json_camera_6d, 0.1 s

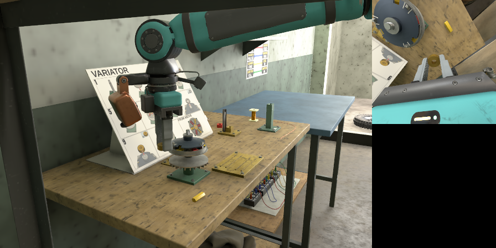R -49 43 691, 2 97 26, 42 22 -88, 28. Camera 344, -2 -97 -26
{"arm": {"position": [-0.049, 0.043, 0.691], "rotation": [0.907, -0.126, 0.402, 0.420, 0.224, -0.879], "gripper": 0.028}}

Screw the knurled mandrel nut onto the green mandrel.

{"arm": {"position": [-0.019, 0.006, 0.733], "rotation": [0.813, -0.166, 0.559, 0.582, 0.200, -0.788], "gripper": 0.026}}
